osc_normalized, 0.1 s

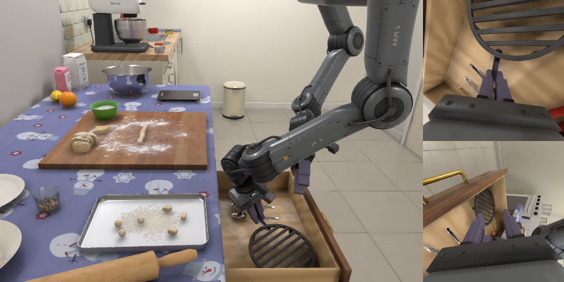R 75 107 148, 20 82 -54, 2 54 84, 42. L 189 104 45, -33 -16 -93, 85 37 -37, 11. Base. Camera 368 884 629, -5 -91 -41, -100 4 2

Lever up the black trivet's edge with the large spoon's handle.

[0.000, 0.000, 0.000, 0.000, 0.000, 0.000, 0.11, -0.001, -0.002, 0.003, -0.005, 0.005, 0.001, 1.00, 0.000, 0.000, 0.000]
